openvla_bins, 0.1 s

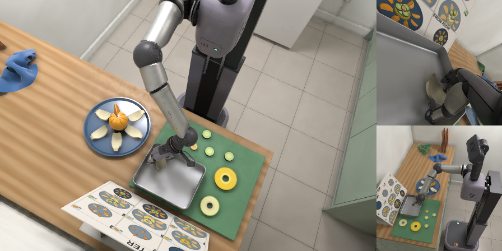R -108 141 1027, -9 43 90, -97 17 -18, 31, tips 12 9 91, 13 70 92, 5 36 62, -8 34 55. Base. Camera 1016, 10 -42 -90

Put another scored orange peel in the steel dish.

128 122 118 128 128 128 100 128 128 128 128 128 128 128 128 128 128 128 128 128 128 128
